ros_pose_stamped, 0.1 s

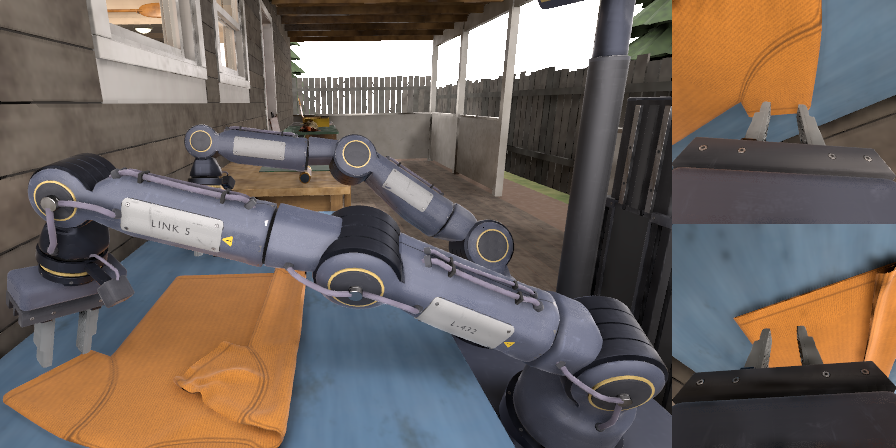R 652 -186 68, 2 20 -98, -97 24 3, 32. L 741 171 68, 32 -12 -94, 62 78 11, 34. Base. Camera 409 644 363, -3 -96 -28, -100 4 -2
right_pose: {position: {x: 0.6517, y: -0.1858, z: 0.0685}, orientation: {x: -0.611, y: 0.786, z: 0.073, w: 0.069}}
right_gripper: {position: 0.0323}
left_pose: {position: {x: 0.7412, y: 0.1705, z: 0.0684}, orientation: {x: 0.335, y: 0.926, z: -0.002, w: 0.174}}
left_gripper: {position: 0.0336}
base: {forward: 0.0000, left: 0.0000, turn_left: 0.000}

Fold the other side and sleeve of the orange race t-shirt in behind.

right_pose: {position: {x: 0.6679, y: -0.1849, z: 0.0606}, orientation: {x: -0.593, y: 0.796, z: 0.077, w: 0.091}}
left_pose: {position: {x: 0.7585, y: 0.1706, z: 0.0604}, orientation: {x: 0.257, y: 0.945, z: -0.001, w: 0.204}}
base: {forward: 0.0001, left: 0.0002, turn_left: 0.000}
